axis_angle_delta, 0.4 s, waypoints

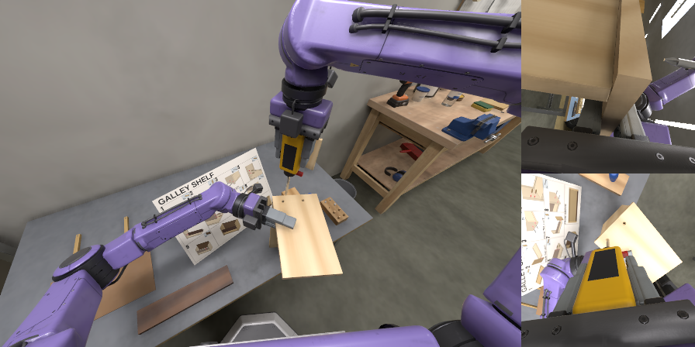R 418 -96 495, 1 -1 -100, -57 -82 0, 46. L 346 -98 316, -48 -88 0, -1 0 100, 19. Base. Camera 129 -5 761, 67 -5 -74, -8 -100 0

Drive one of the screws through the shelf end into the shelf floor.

right position: 7.1 -10.6 -0.6; rotation: -0.03 0.03 1.00 6.8; gripper: 3.6
left position: 0.0 -0.1 0.0; rotation: 0.16 0.98 0.08 0.6; gripper: 0.0
base: 0.0 0.0 0.0
